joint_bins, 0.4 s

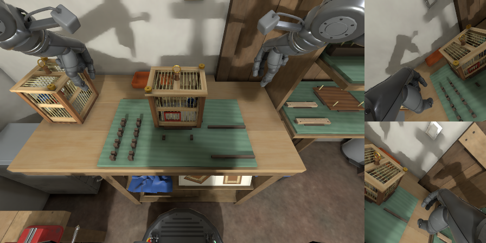R joints 123 58 -102 118 -101 77 -119, 459 -230 1129, 0 0 -100, 100 0 0, 30, tips 15 24 125, 24 69 125, 6 69 125, -10 40 66, -21 39 60. L joints 119 66 -91 123 82 -84 58, 421 253 1145, 0 0 -100, -100 1 0, 19, tips 15 -23 124, 15 -71 126, 6 -44 74, -10 -41 66, -22 -39 60. Torso joints 311. Base. Head 0 50. Camera 81 0 1396, 62 0 -78, 0 -100 0

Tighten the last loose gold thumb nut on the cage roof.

done
